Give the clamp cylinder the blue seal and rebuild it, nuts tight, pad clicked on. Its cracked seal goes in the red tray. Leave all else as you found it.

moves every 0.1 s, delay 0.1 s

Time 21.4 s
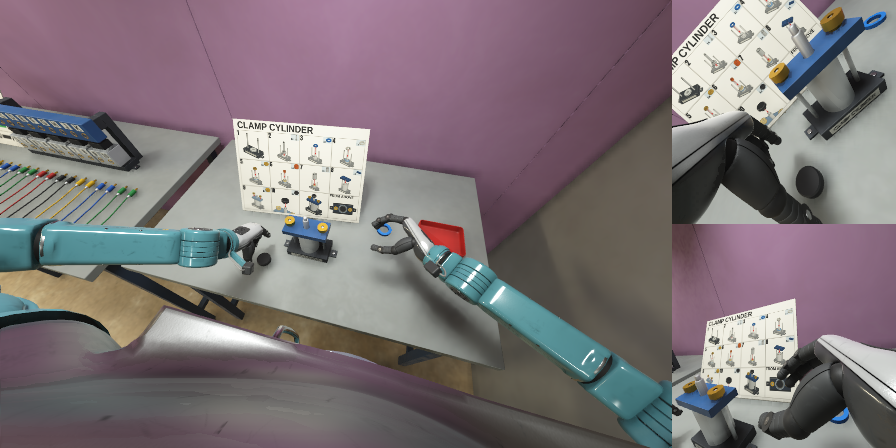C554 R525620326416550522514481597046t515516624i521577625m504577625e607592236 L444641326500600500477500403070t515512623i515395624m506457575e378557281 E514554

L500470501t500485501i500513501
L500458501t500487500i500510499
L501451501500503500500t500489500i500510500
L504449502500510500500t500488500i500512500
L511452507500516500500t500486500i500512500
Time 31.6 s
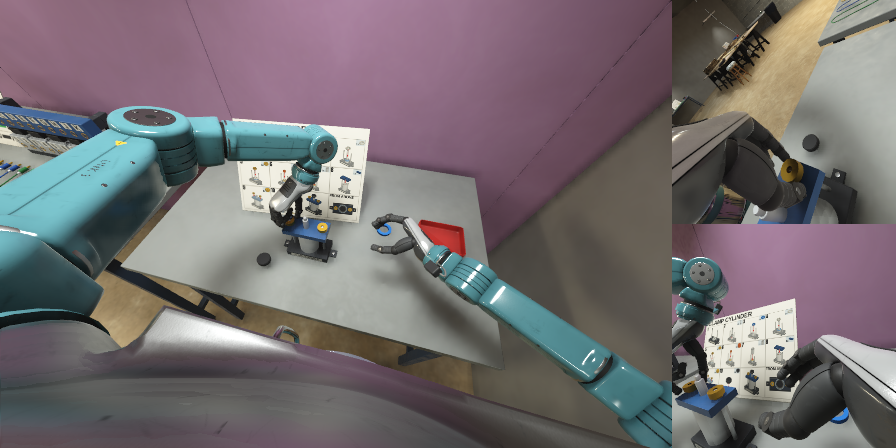C554 R525620326416550522514481597046t515516624i521577625m504577625e607592236 L467623340500600500573500568019t515477624i515429625m507456574e433551320 E514554

L500500500
hold
Lt501497500i500503500
L500500500500499500500t501495500i500505500
L500500500500498500500t500495500
L499500500500496500500t500496500i500505500
L499500501500494500500t500501500i500501500
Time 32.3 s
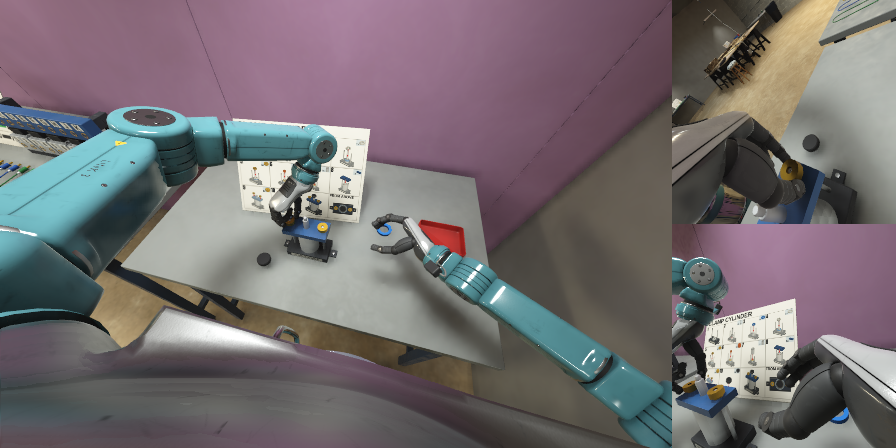C554 R525620326416550522514481597046t515516624i521577625m504577625e607592236 L467623340500600500572500569013t515473624i515433626m507456574e433551320 E514554

L500500501500490500500t501494498i501506498m500500499
L500500500500482500500t501488497i501512497m500500497
L500500500500467500500t501485496i502516495e492503498
L500500500500454500500m500500497
L500500500500447500500t502485496m500500497
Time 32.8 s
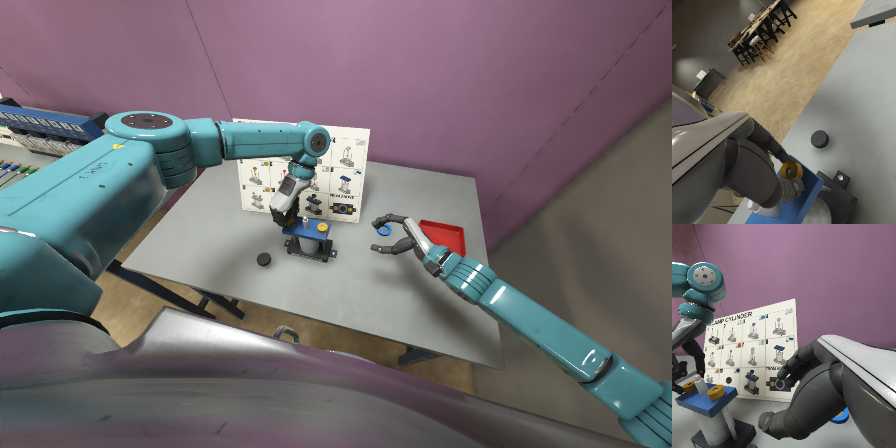C554 R525620326416550522514481597046t515516624i521577625m504577625e607592236 L467623341500600500548500588010t515471624i515435625m507456572e431552320 E514554

L500500500500446500500m500500497e469504492
L500500500500446500500m500500497
L500500500500446500500m500500497
L500500501501445499500e454499482
L500500501501445499500m500500497
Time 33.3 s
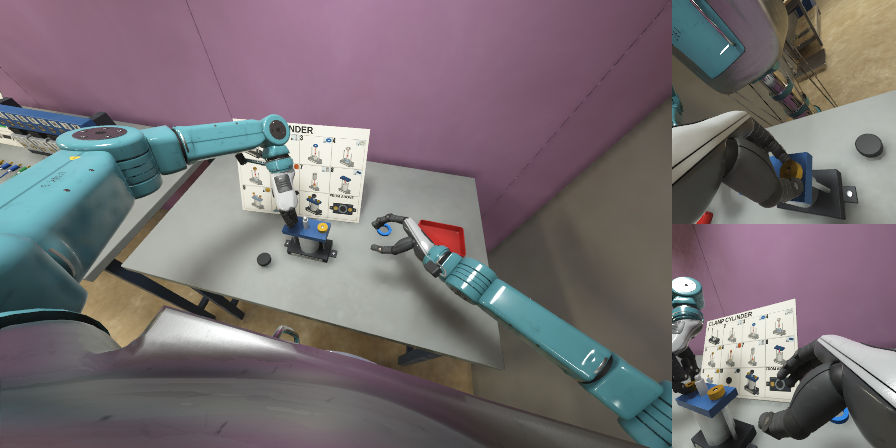C554 R525620326416550522514481597046t515516624i521577625m504577625e607592236 L467623341499600500454500589010t515471624i516435625m507456567e415555315 E514554

L500500501500446499500
L500500501500447499500m500500497e460493475
L500500501500450500500
L499501501501454500500
L499501501501459500500
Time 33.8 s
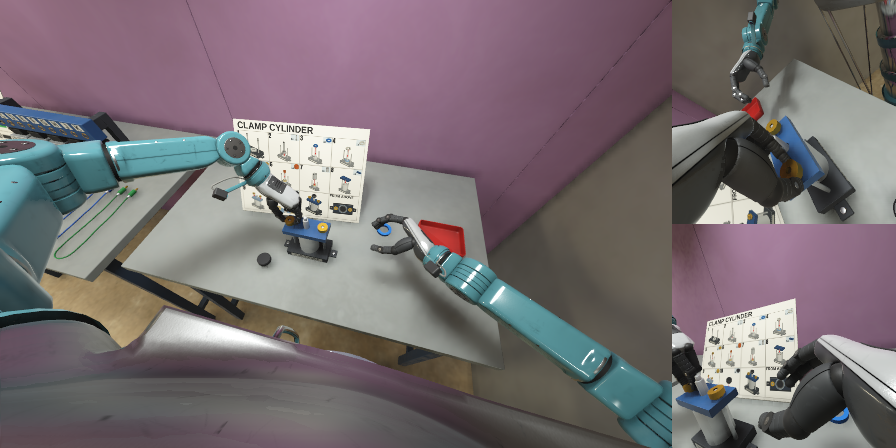C554 R525620326416550522514481597046t515516624i521577625m504577625e607592236 L467623341499600499401499512010t515471624i516435625m507456563e394552303 E514554

L500501500501463500500
L500501500501465500500e489501489
L500501500500464499500e492513488
L500501500500461499500e495524487
L500501500500459500500e501529490
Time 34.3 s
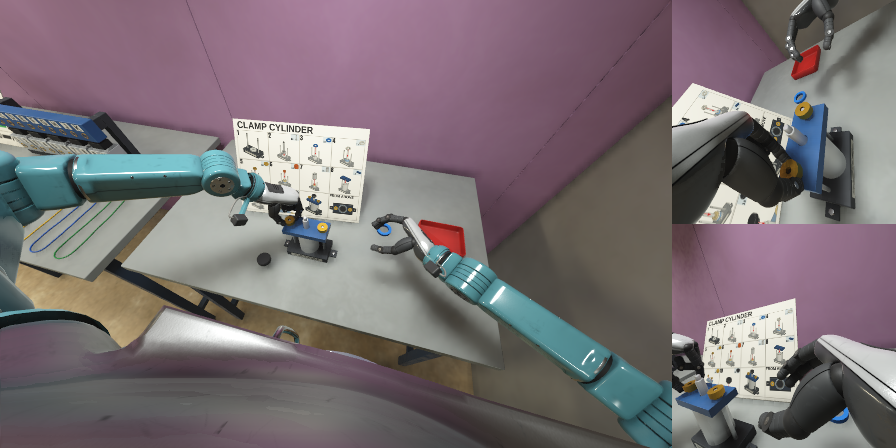C554 R525620326416550522514481597046t515516624i521577625m504577625e607592236 L467623340500600499416499446010t515471624i516435625m507456563e386552296 E514554

L500501501501455500500
L500501501501449500500
L500500501500445500500
L500500501500446501500
L500500500500463501500e529519513
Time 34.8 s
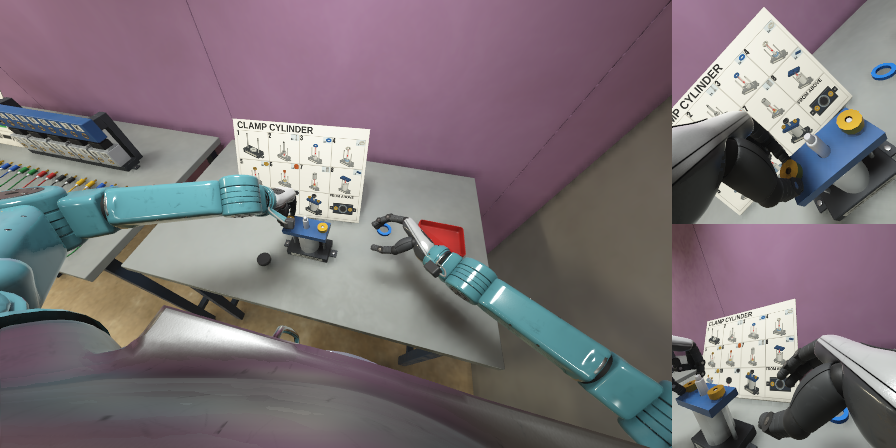C554 R525620326416550522514481597046t515516624i521577625m504577625e607592236 L467623341501600500486500401010t515471624i516436625m507456563e393566296 E514554

L500500500501484501500
hold
hold
hold
L499500500499502500500t502491498i501509498m500499500
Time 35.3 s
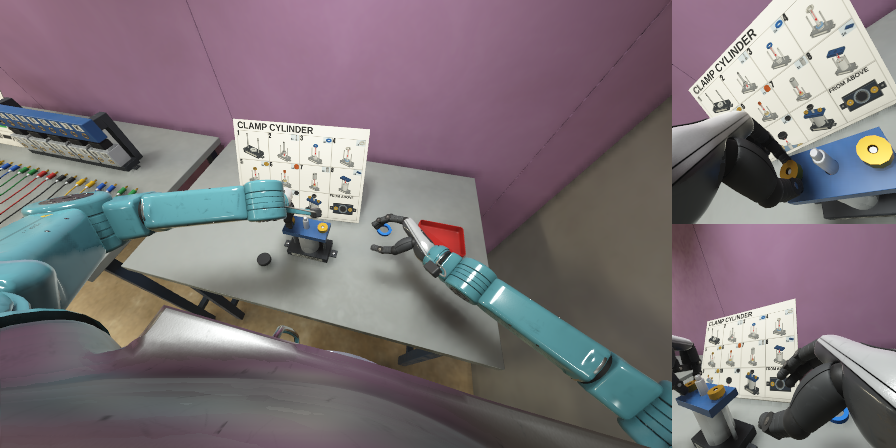C554 R525620326416550522514481597046t515516624i521577625m504577625e607592236 L467623341500600501519501402010t515471624i516436625m507456563e400572299 E514554

L499500500499507500500t500498500i500501500m500499500
L500501500500526500500t500501500i500499500m500501500
L500501500500545500500t499501500i500499500m500501500
L499501500500554500500t499501500i500498500
L499501499500554500500t499502500i500498500e475470490
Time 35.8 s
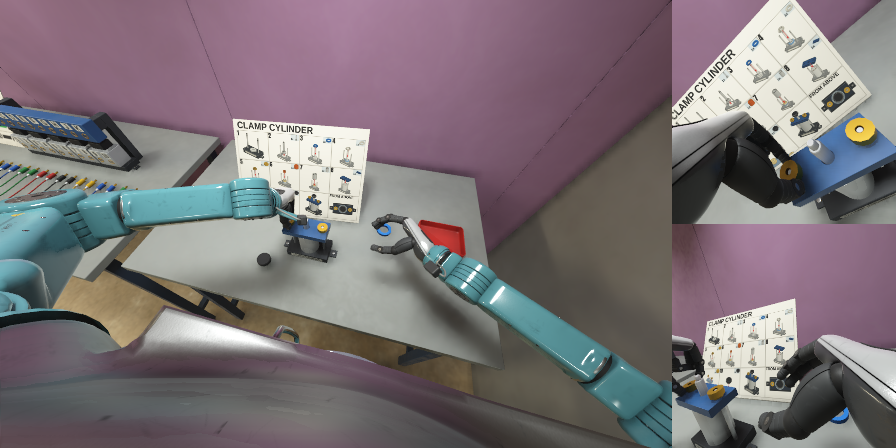C554 R525620326416550522514481597046t515516624i521577625m504577625e607592236 L467623341500600500484500401013t515473625i515434625m507456563e393567296 E514554

L500500499500549499500t499503499i500497499
L500499500499542499500
L500499501500539499500t500502500i500499500m500500502
L500500501500538499500m500500506
L500500501500537499500i500499501m500501507
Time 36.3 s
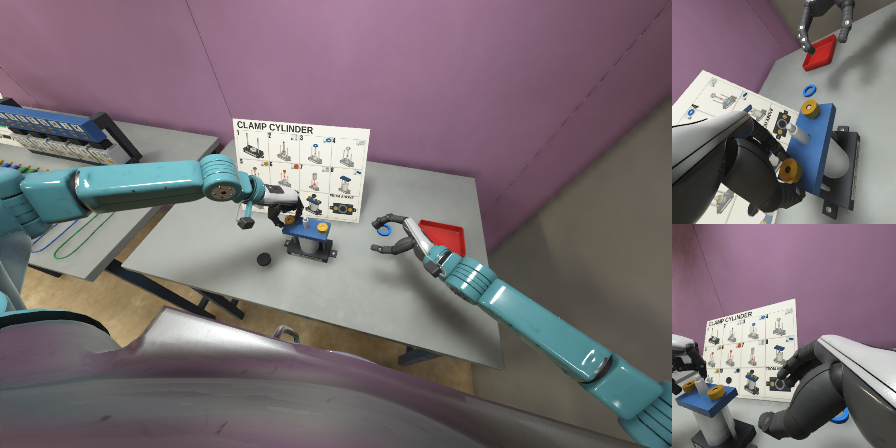C554 R525620326416550522514481597046t515516624i521577625m504577625e607592236 L467623340499600500416499446018t514477624i515430625m507456563e386555294 E514554

L501500500500538500500t501500500m500500506
L501499500500543500500m499500505
L501499500499549500500m499499504e527506522
L501500499499553499500m500500502
L501500500500555499500m500500501
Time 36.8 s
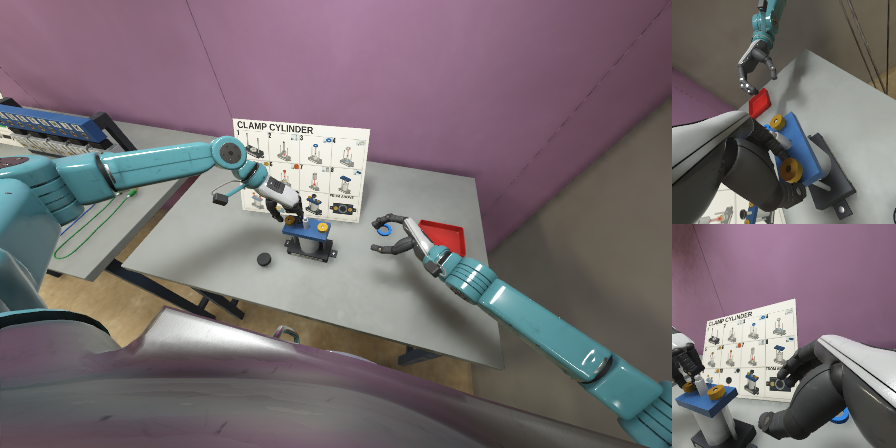C554 R525620326416550522514481597046t515516624i521577625m504577625e607592236 L467623341499600500402499519019t515477624i515429626m506457573e394556302 E514554

L501500500500556500500m500500501
L501499500500557501500e549497526
L500500499500557501500
L499500500501557501500e544492518
L499501500501557502500
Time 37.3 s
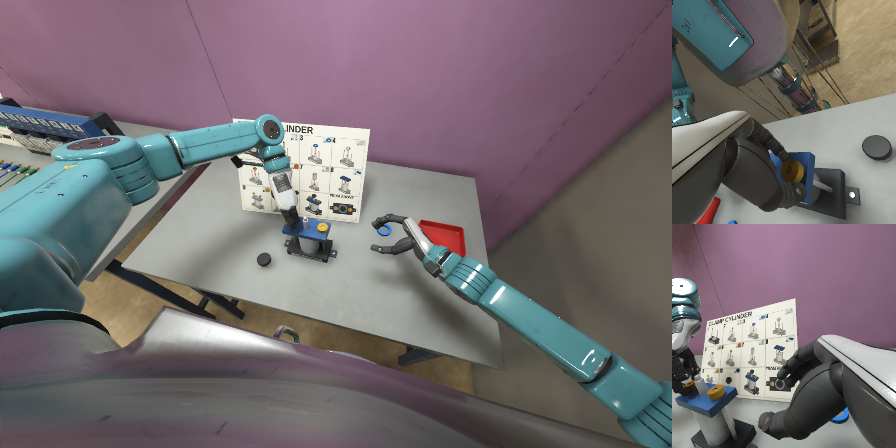C554 R525620326416550522514481597046t515516624i521577625m504577625e607592236 L467623341501600500464501593019t515477624i515429626m506457574e417558315 E514554

L499500501501557502500
L500500500501557501500e526491507
L500500500501556501500e519483507
L499500500501540501500
L499500500500518501500
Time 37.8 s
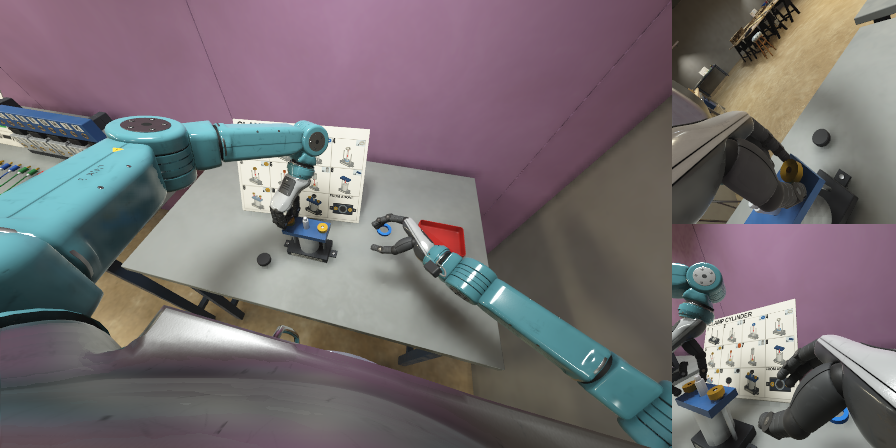C554 R525620326416550522514481597046t515516624i521577625m504577625e607592236 L467623341501600500561500579019t515477624i515429626m506457574e432553320 E514554

hold
hold
hold
L501500500500499500500t500497500i500505500
L501500500500498500500t500495500i500506500
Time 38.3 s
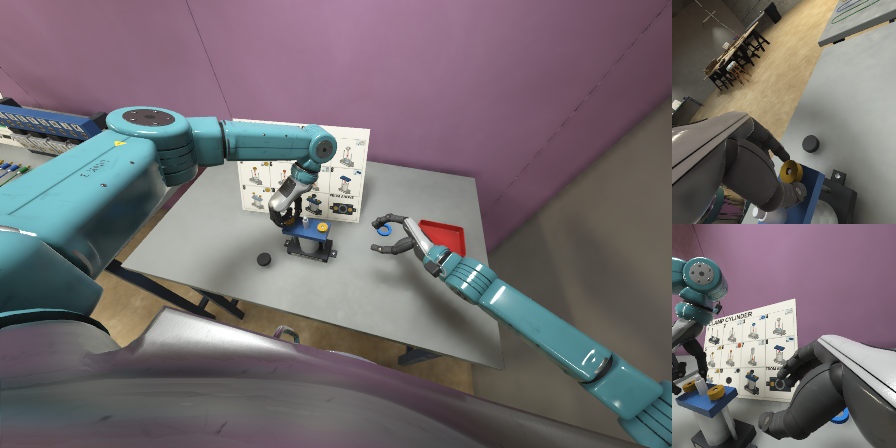C554 R525620326416550522514481597046t515516624i521577625m504577625e607592236 L467623341500600500573500568019t515477624i515429626m506457574e433551320 E514554

L501500500500497500500i500506500
L500500500500495500500t500496500i500506500
L500500500500490500500t500496500i500501499
L500500500500483500500t500501500i500503499
L500500500500468500500t501495499i501509498m500500499
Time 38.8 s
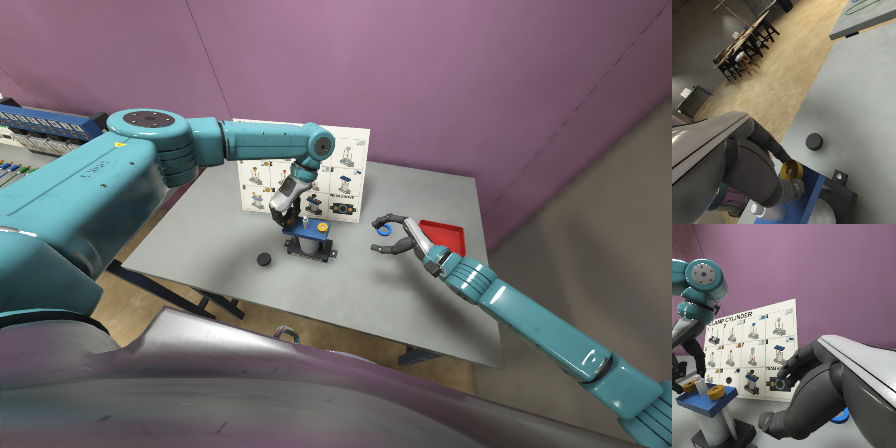C554 R525620326416550522514481597046t515516624i521577625m504577625e607592236 L467622341500600500564500577012t515472624i515434626m506457574e433552320 E514554

L500500500501454500500t502489497i502515496m500500497e485505497
L500500501501447500500t502484496i502518495
L500500501500446500500m500500497e471503493
L500500501500446499500m500500497
L500501501500446499500m500500497
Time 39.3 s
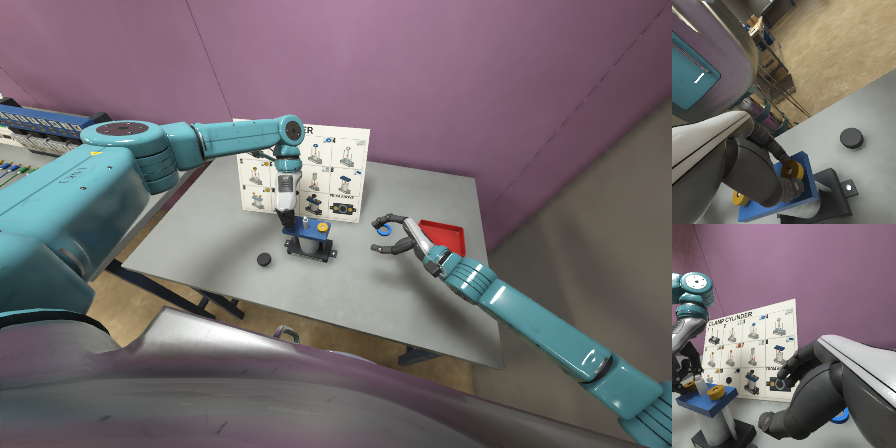C554 R525620326416550522514481597046t515516624i521577625m504577625e607592236 L467623341499600500484500599010t515471624i515436626m506457571e424554318 E514554

L500501501500445499500m500500497e454500482
L500501501500445500500t502485495m500500497
L500501501500445500500
L500501500501446499500m500500497
L499500500501449499500e464489476
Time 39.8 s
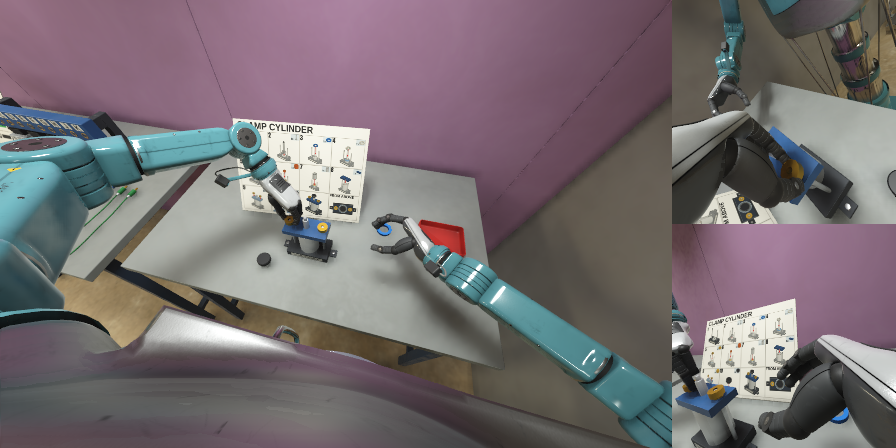C554 R525620326416550522514481597046t515516624i521577625m504577625e607592236 L467622341499600499409499540010t516472624i515436626m506456566e401554308 E514554

L499501500501453500500
L499501500500457500500t501485496m500499498
L499501500500461499500
L500501499501464499500e489503488
L500501498501464500500e492515487
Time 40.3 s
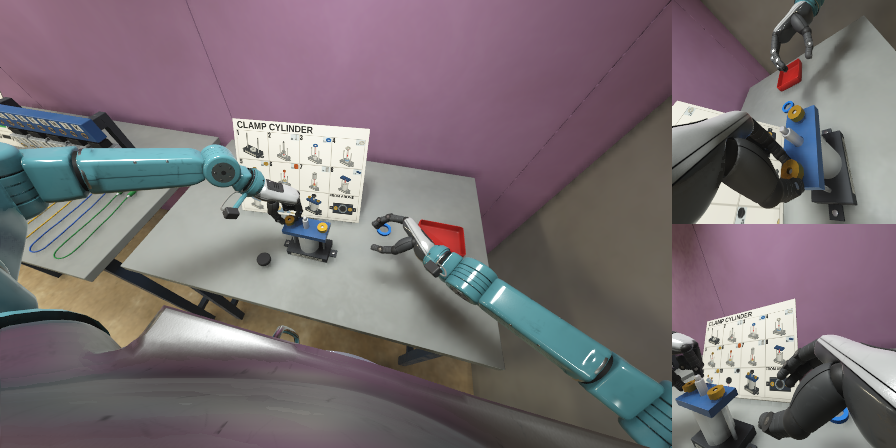C554 R525620326416550522514481597046t515516624i521577625m504577625e607592236 L467622341500600499407499463011t515472624i515436626m506455563e388549298 E514554

L500501499500462500500e496525487
L500501500500460500500e502528491
L500501500500455500500
L500501500500449500500
L500501500501445500500
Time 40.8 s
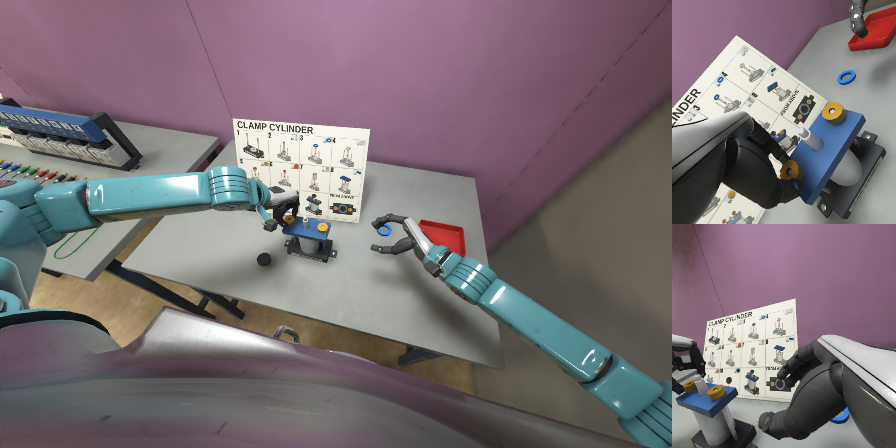C554 R525620326416550522514481597046t515516624i521577625m504577625e607592236 L467622341500600499457499410011t514472624i515436626m506455563e388560294 E514554

L501501499501446501500
L501500499500463501500
L501501499500484501500
hold
hold
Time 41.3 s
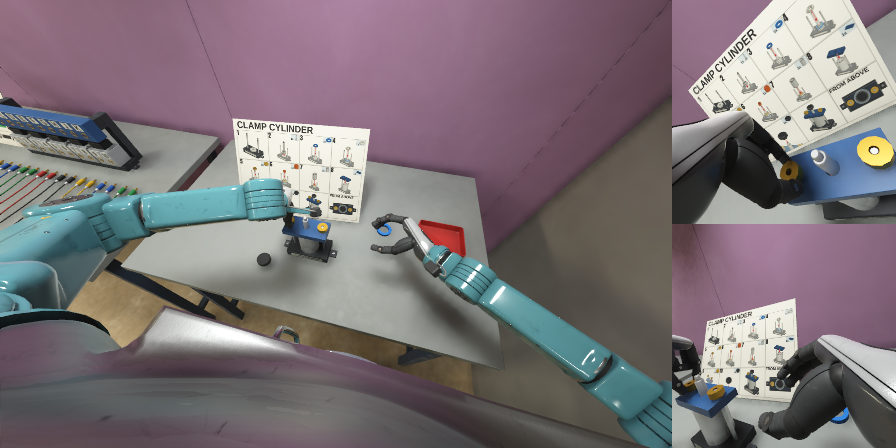C554 R525620326416550522514481597046t515516624i521577625m504577625e607592236 L467622341500600501520501402011t514472624i515437626m506455563e400572299 E514554

hold
L501501499499502500500t502490498i501510498
L500501499499508500500t500498500i500502500
L500501500500526500500t500501500i500499500
L500501500500545500500t500502500e468473488
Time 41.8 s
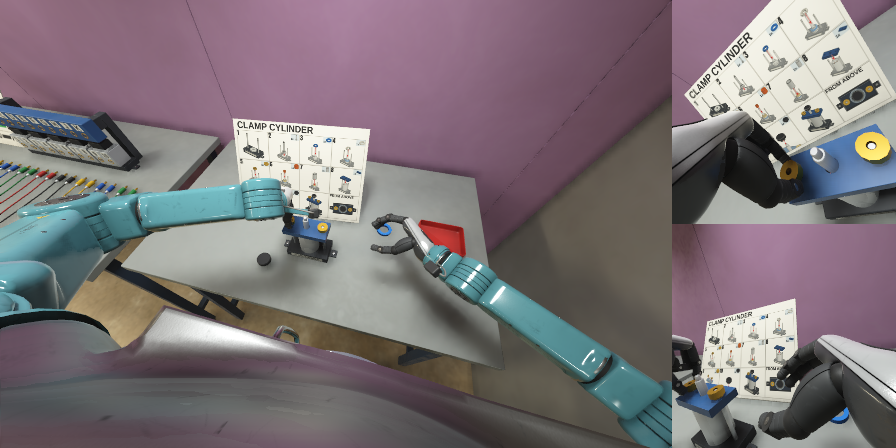C554 R525620326416550522514481597046t515516624i521577625m504577625e607592236 L467622341500600500510500401012t514473624i515435626m506455563e399572298 E514554

L500501500500555500500t500502499i500499499
L500500499499556500500t499502500i500498500
L499499500499549499500t500505500i500494499m500500502e485473496
L499499501500542499500t500503500m500500504
L499499501500539499500t501501500i500497500m500500506
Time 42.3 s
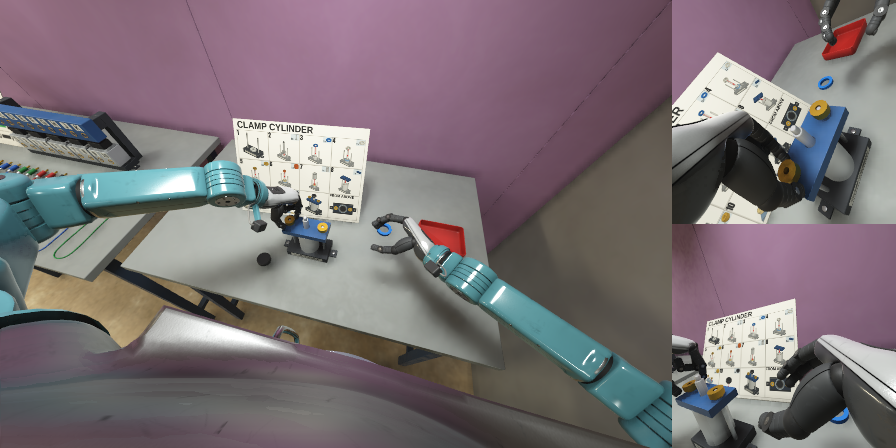C554 R525620326416550522514481597046t515516624i521577625m504577625e607592236 L467623340499600499428499431019t514477624i515430625m506455564e387558294 E514554

L500499501500538499500m500500506
L500499502500537499500m500500506
L500500501500538500500m500501504
L500499500500543500500m500501503
L501499499500549499500m500500502
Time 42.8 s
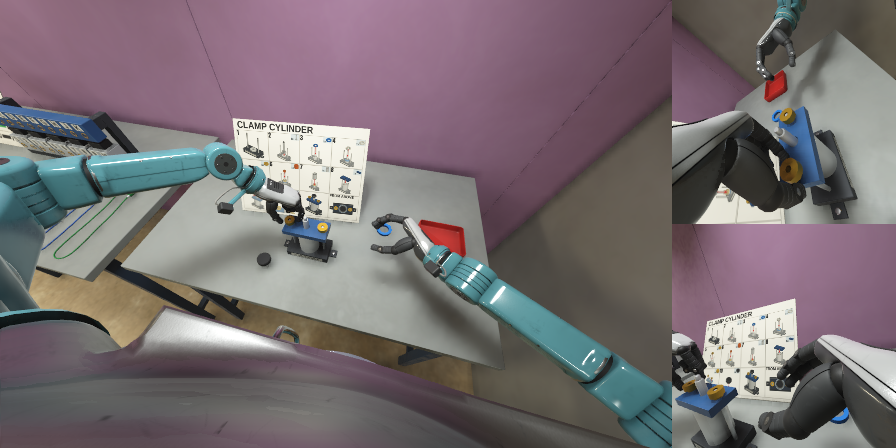C554 R525620326416550522514481597046t515516624i521577625m504577625e607592236 L467623341499600500400499493020t515477624i515428626m507456573e389555298 E514554

L501500500500553499500
L501500500500556500500e543505528
L501500500500557501500
L501500500500557501500
L500500499500557501500e548495522
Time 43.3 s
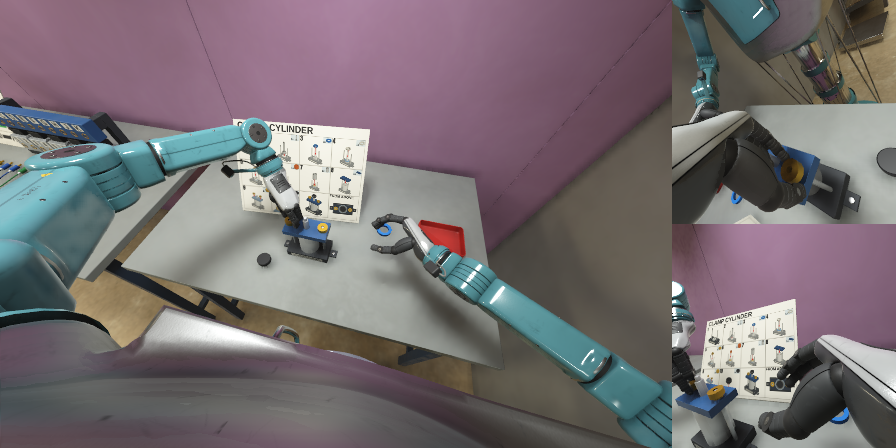C554 R525620326416550522514481597046t515516624i521577625m504577625e607592236 L467623341501600500439500579020t515477624i515429626m507456574e408559310 E514554

L499500500500557501500
L499500501501557502500
L500500500501557502500e532492509
L500500500501556501500e524485508
L499500501501555501500e518481507
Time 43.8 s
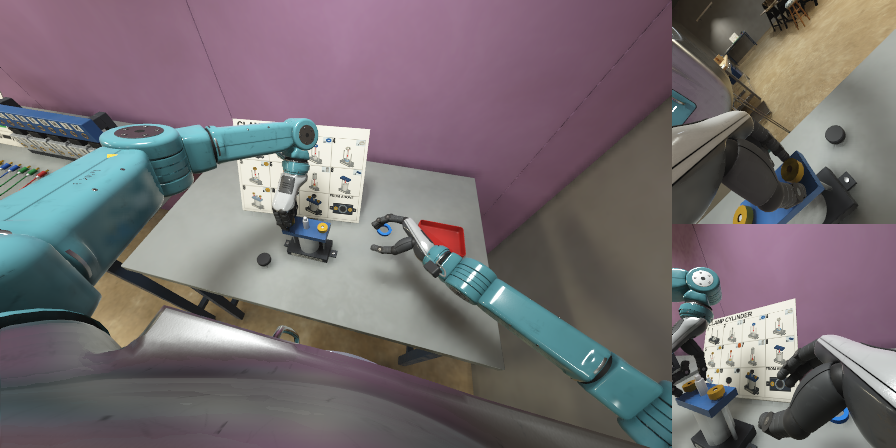C554 R525620326416550522514481597046t515516624i521577625m504577625e607592236 L467623340501600500537500593020t515477624i515429626m507456574e429556318 E514554

L499500501501538501500
L499500500500516501500
hold
hold
hold
Lt500496500i500506499
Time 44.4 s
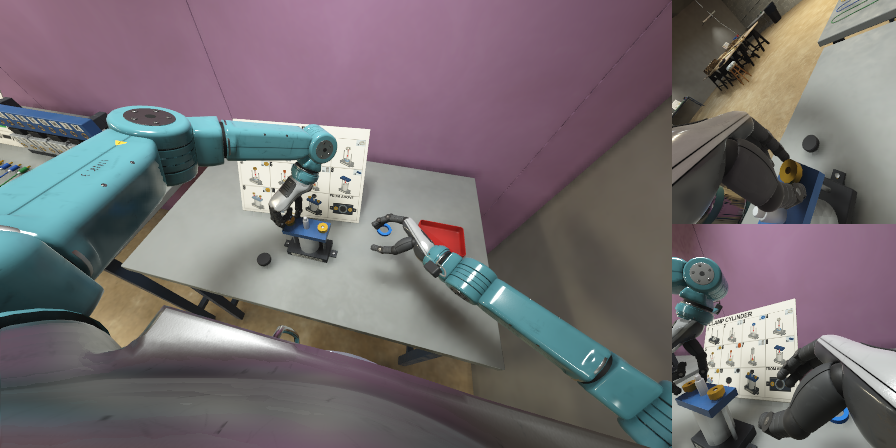C554 R525620326416550522514481597046t515516624i521577625m504577625e607592236 L467623341500600500573500568020t515477624i515429626m507456574e433551320 E514554

L500499500500498500500i500507499
L500499500500496500500t500496500i500506500
L500499500500495500500t500496500i500502500
L500500500500491500500t500496500i500499500e499498500
L500500500500483500500t500499500
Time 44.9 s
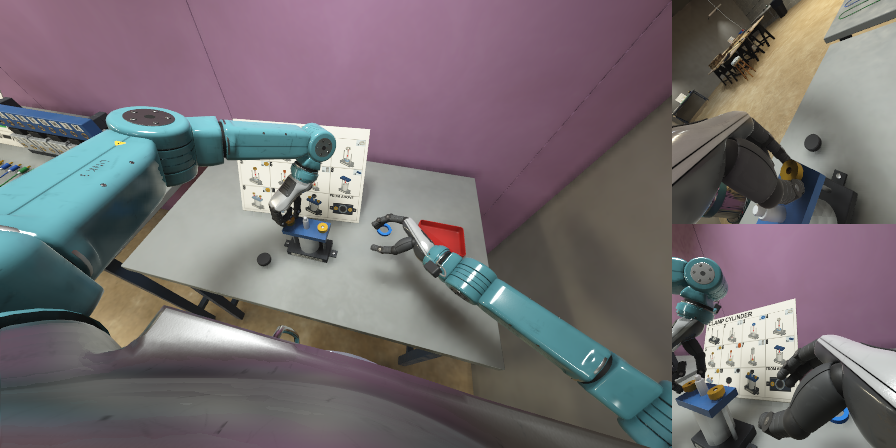C554 R525620326416550522514481597046t515516624i521577625m504577625e607592236 L467622341500600500569500573012t515473624i515434626m507456574e433551320 E514554

L500500500500468500500t501496499i501507499
L500500500500454500500t502491498i502514497m500500497
L499500500500447500500t502486496i502518495e477505495
L500500501500446500500t502486496i502516495m500500497
L500500501500446500500t502485496i502516495m500500497
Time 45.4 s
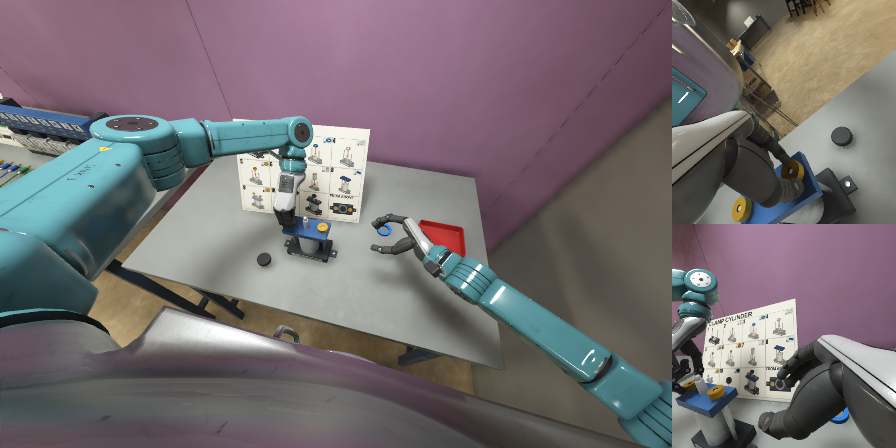C554 R525620326416550522514481597046t515516624i521577625m504577625e607592236 L467622340500600500504500600010t514471624i515435625m507456571e427553319 E514554

L499500501501446500500m500500497e456500486
L499500500501445499500m500500497
L500500500500445499500m500500497
L499500501500445499500e456496476
L499501500500446499500m500500497
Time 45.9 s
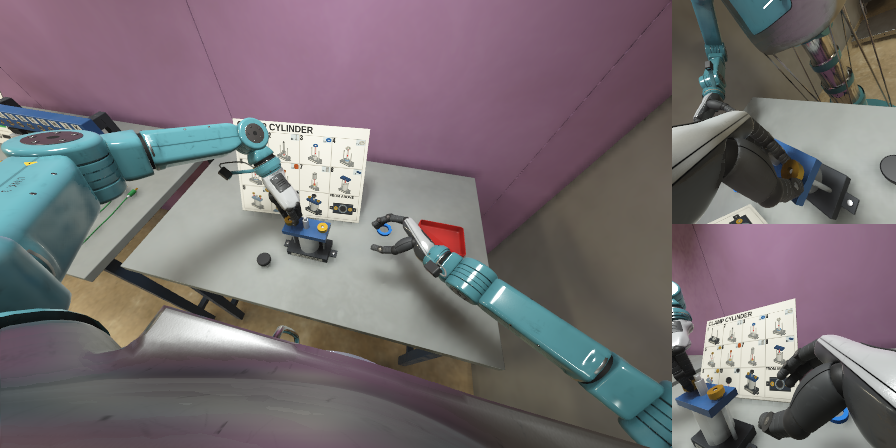C554 R525620326416550522514481597046t515516624i521577625m504577625e607592236 L467622341499600500418499558010t515471624i515436625m507456567e406554311 E514554

L499501500501450499500
L499501500501454500500m500500497
L499501500500458500500e481487486
L500501499500463499500
L500501499500466499500e489501489
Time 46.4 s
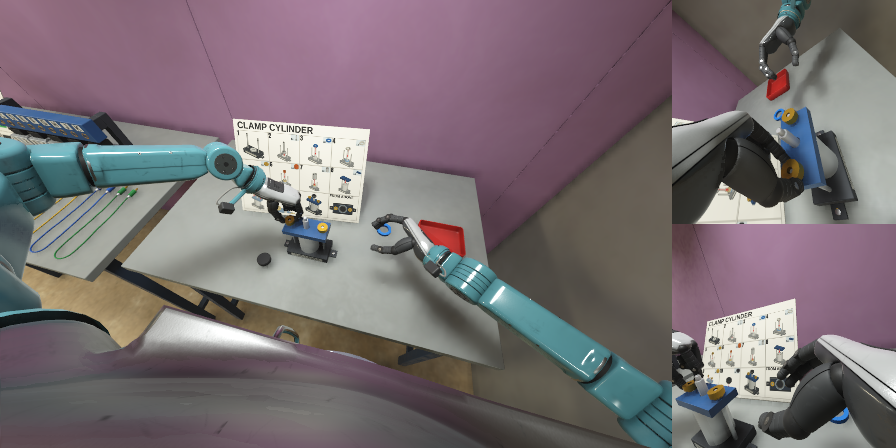C554 R525620326416550522514481597046t515516624i521577625m504577625e607592236 L467622341499600499403499476010t515471624i515436625m507456563e390549300 E514554

L500501498500465500500e491515487
L501501499500463500500e494524487
L501501499501460500500e499527490
L500501499501456500500
L501501500500450500500
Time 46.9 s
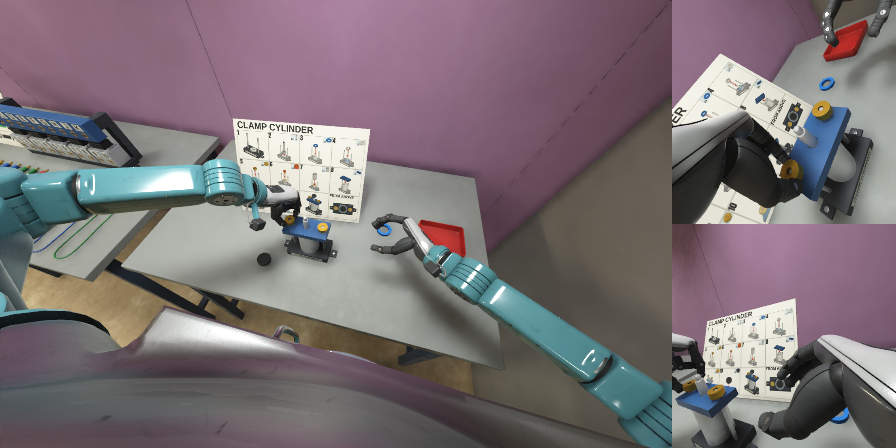C554 R525620326416550522514481597046t515516624i521577625m504577625e607592236 L467622341500600500439499421010t514471624i515436625m507456563e386556294 E514554

L501501500500446500500
L501500500501445500500
L501500500501459501500
L501500500500480501500
Lt504484495m500499500
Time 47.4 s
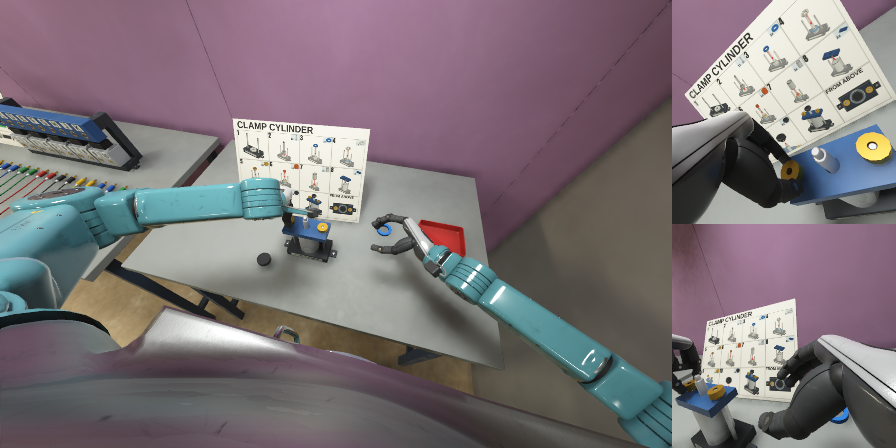C554 R525620326416550522514481597046t515516624i521577625m504577625e607592236 L467622341500600500518500402011t513472624i515436625m507456563e399569299 E514554

hold
hold
L501501500500502500500t503489497i502511497
L501501500500508500500t500497499i500503499
L501501500500526500500t500501500i500499500
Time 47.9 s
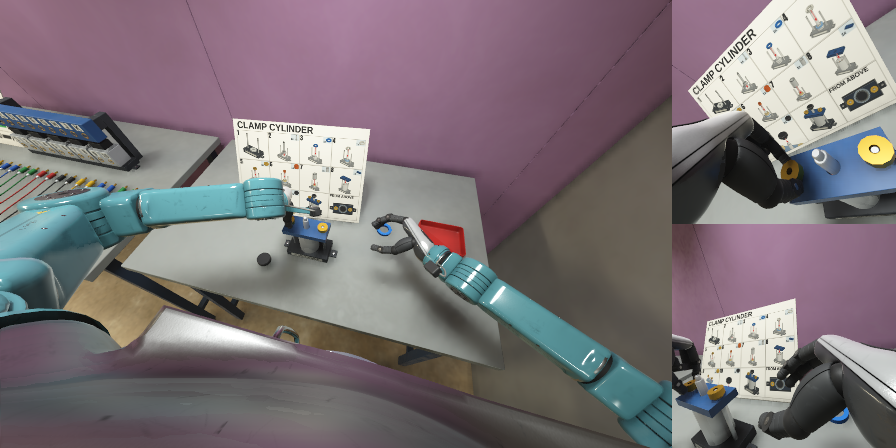C554 R525620326416550522514481597046t515516624i521577625m504577625e607592236 L467622341500600500517500402011t514472624i515436625m507455563e400570300 E514554

L501501500500545500500i500498500e469475487
L500500499500554500500t500502500i500498500
L499500499499554500500t499502500i500498500
L499500500500548500500t499504500i500496500m500501502e485474495
L500499501500542499500t500503500i500496500m500501505
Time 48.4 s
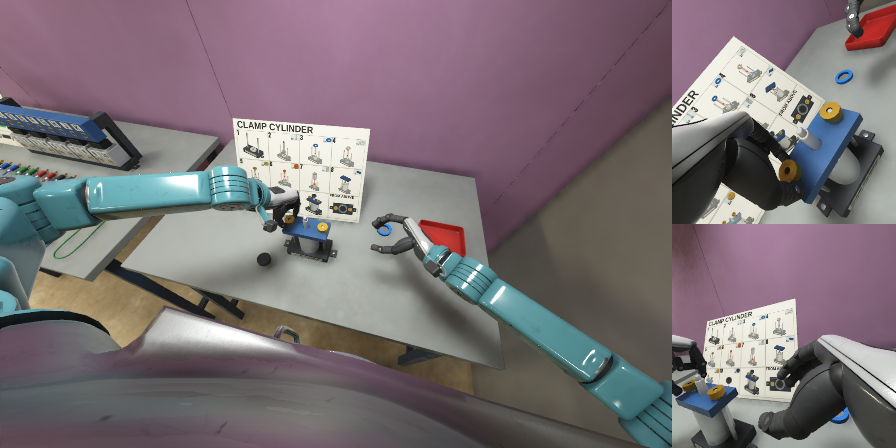C554 R525620326416550522514481597046t515516624i521577625m504577625e607592236 L467622340499600499440499420016t514475624i515432625m507455563e388559294 E514554

L499499501500539499500m499500506
L499500501500537499500t501500500i500499500m499500506
L500500501500536499500m500500506
L501500500500537500500m500501504
L501499500500542500500m500500503
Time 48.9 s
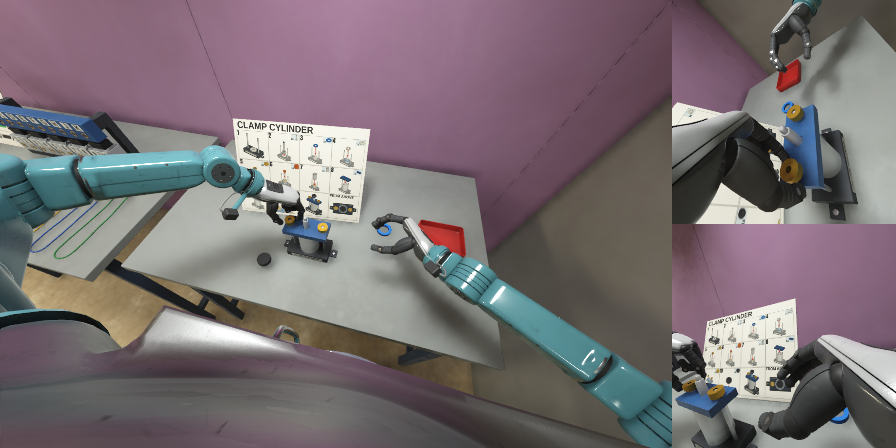C554 R525620326416550522514481597046t515516624i521577625m504577625e607592236 L467622341500600500403500476020t515477624i515429625m506456572e388553297 E514554

L501500499499548500500
L501500499499552500500m500500501
L501500500500555500500
L501499500500557500500e545502527
L500500499500557501500
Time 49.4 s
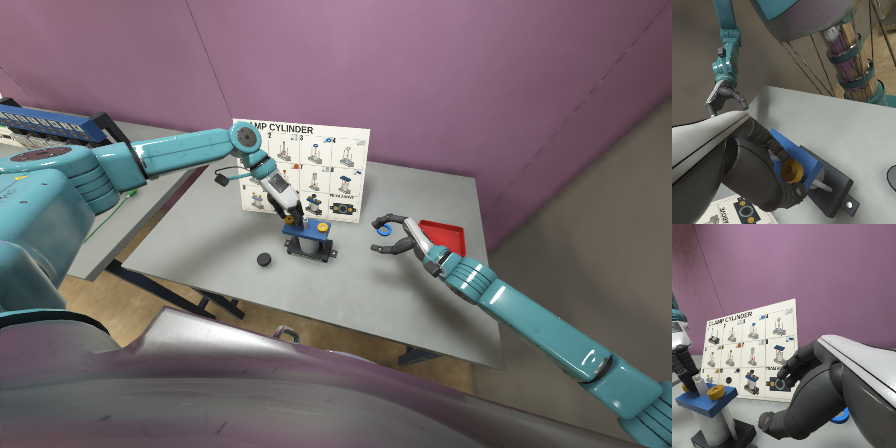C554 R525620326416550522514481597046t515516624i521577625m504577625e607592236 L467622341501600500421500562019t515477624i515429625m506457574e402557307 E514554

L500500500500557501500e548494522
L500500500500557501500
L499499501501557501500
L499500500501557502500e534493509
L499500500501557502500
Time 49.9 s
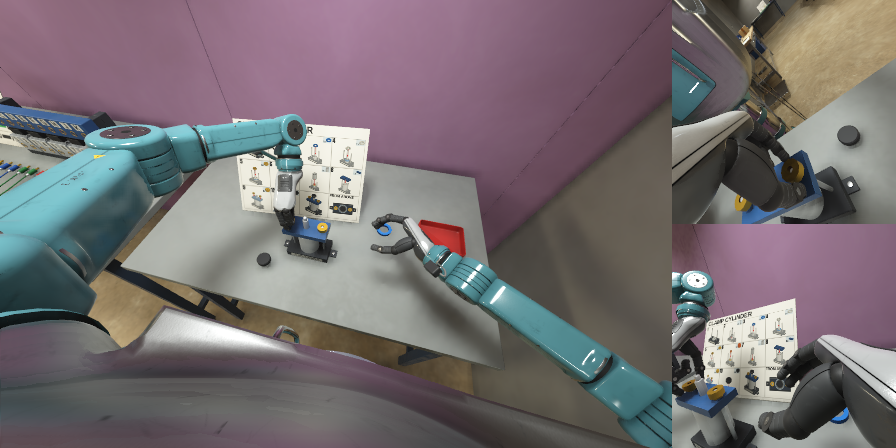C554 R525620326416550522514481597046t515516624i521577625m504577625e607592236 L467622340502600500513500599019t515477624i515429625m506457574e424556317 E514554

L500500501501556501500e520485506
L500500501501542501500
L499500500500520501500
hold
hold
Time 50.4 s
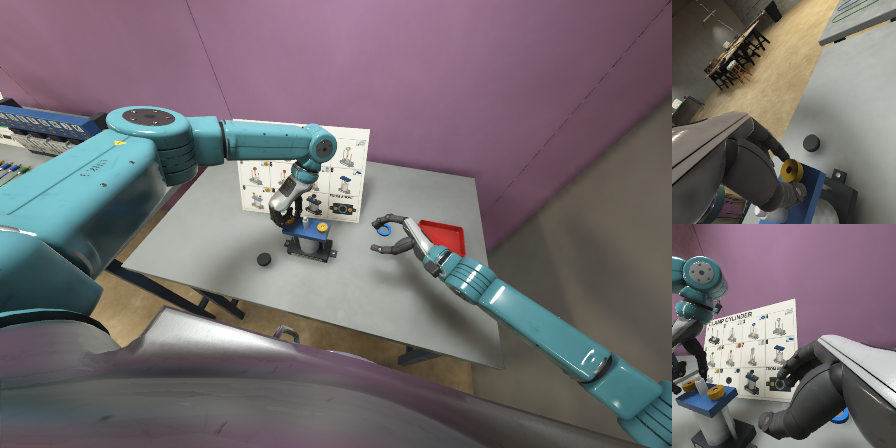C554 R525620326416550522514481597046t515516624i521577625m504577625e607592236 L467622341500600499573500568019t515477624i515429625m506457574e433551320 E514554

hold
Lt500497500i500504500
L500499501501498500500t500495500i500505500
L500499501501497500500i500505500
L500500500500495500500t500496500i500505500
L500500500500490500500t500496500i500501500e500499501
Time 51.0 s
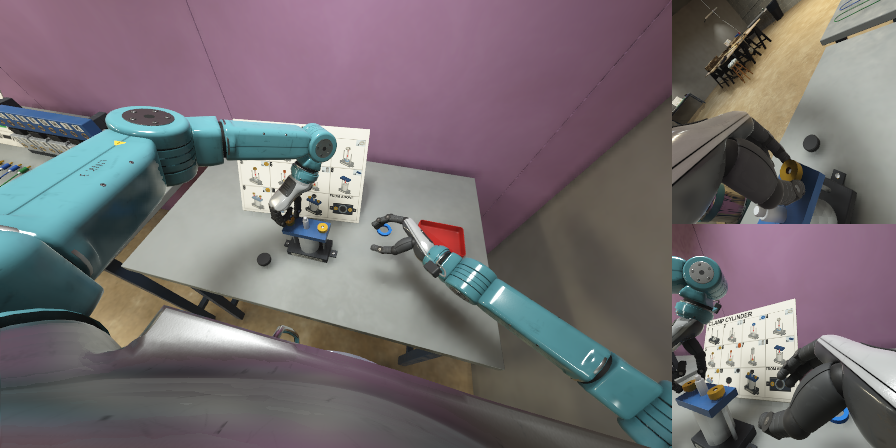C554 R525620326416550522514481597046t515516624i521577625m504577625e607592236 L467622341500600500571500570013t515473624i515433626m506457574e433551320 E514554

L500500500500483500500t500499500
L500500500500469500500t501496499i501507498
L500501500500454500500t502490497i502514496m500500497
L500500500500447500500t502485496i502518495e478505495
L500500501500446499500i502516495m500500497
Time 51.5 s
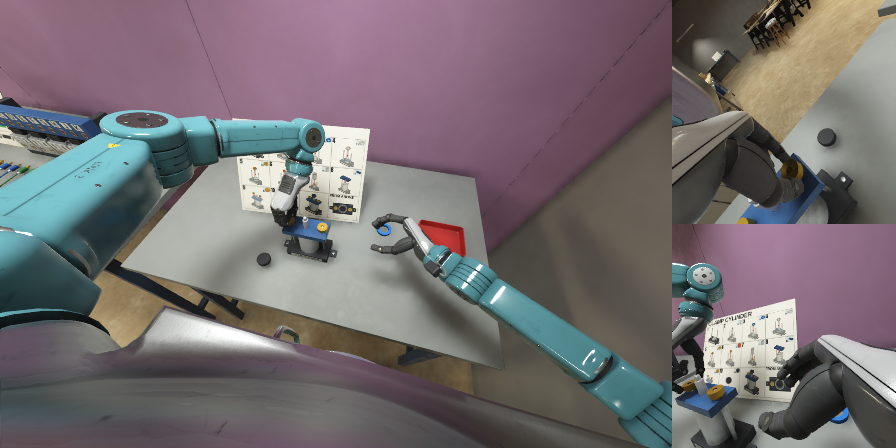C554 R525620326416550522514481597046t515516624i521577625m504577625e607592236 L467622341500600500533500594010t515471624i515434625m506457573e430553319 E514554

L500500501500446499500m500500497
L500500500500446500500m500500497e458501486
L500500500500445500500m500500497
L500500501500445499500
L500500501501446499500m500500497e455495476
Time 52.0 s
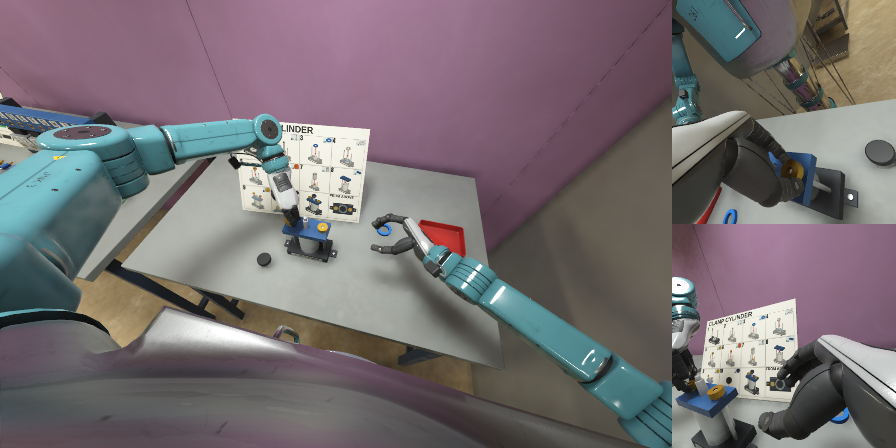C554 R525620326416550522514481597046t515516624i521577625m504577625e607592236 L467622341499600500439499579010t515471624i515435625m507456568e411554313 E514554

L500500500501447499500
L500500500500450499500m500500497
L499501500500454499500
L499501500501458500500e480488485
L500501500501462500500m500499498
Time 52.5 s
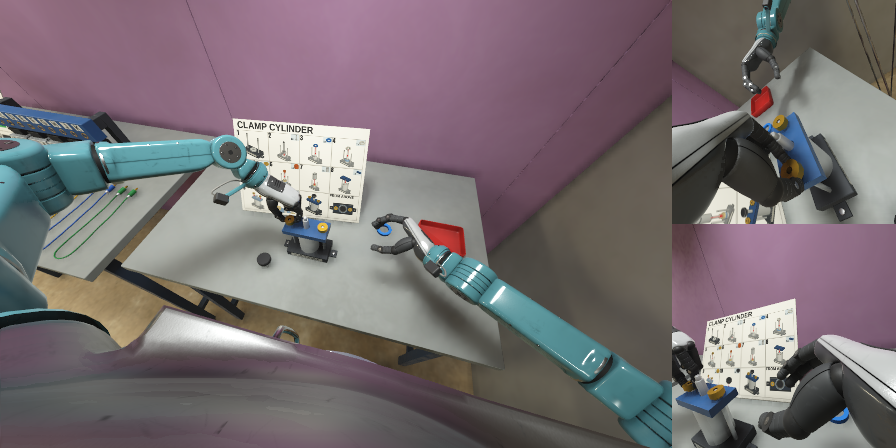C554 R525620326416550522514481597046t515516624i521577625m504577625e607592236 L467622341499600500400499498010t515471624i515435625m507456564e391551301 E514554

L500501500500465499500e490500490
L500501499499465499500e492513488
L501501499500463499500e495522488
L501501500500460500500e500528490
L500501500500456500500
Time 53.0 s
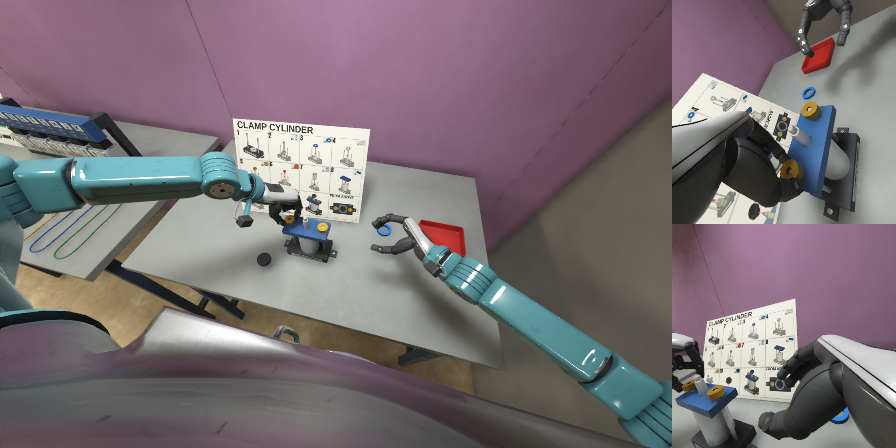C554 R525620326416550522514481597046t515516624i521577625m504577625e607592236 L467622340500600499423499437010t515471624i515436625m507455563e386553295 E514554

L500501501500450500500
L501500501501446500500
L501500500501445501500
L501500500501458501500
L501500500500480501500
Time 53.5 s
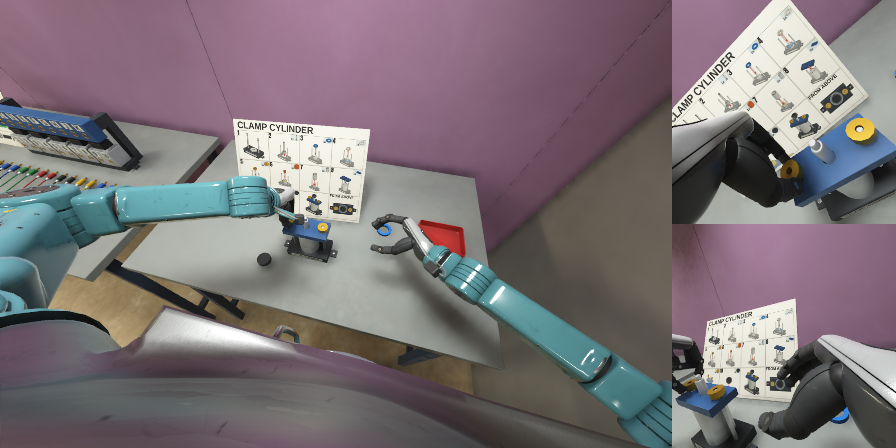C554 R525620326416550522514481597046t515516624i521577625m504577625e607592236 L467622341501600500501500400011t515471624i515436625m507455562e396568298 E514554

hold
hold
L500491500
L499481501
L490473502500503500500e487482501
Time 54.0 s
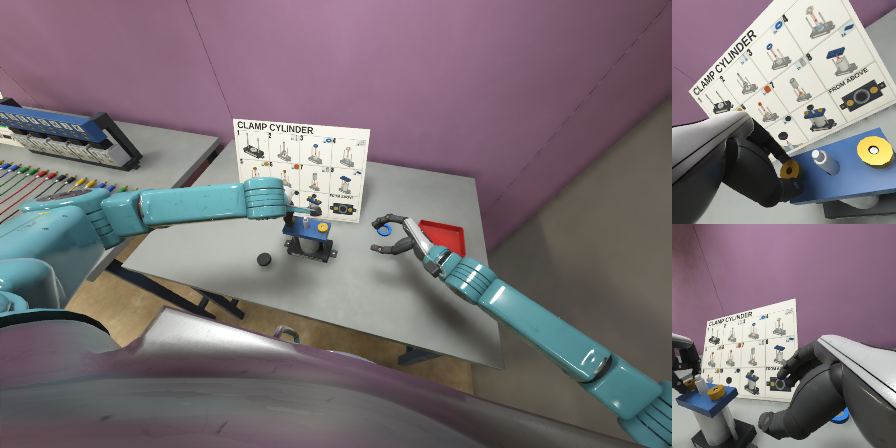C554 R525620326416550522514481597046t515516624i521577625m504577625e607592236 L467621341500600500519500402011t515471624i515436625m507455562e400570300 E514554

L479472504500507500500
L464484507500509500500
L456503509499510500500
L462526507499510500500
L476542505500508500500
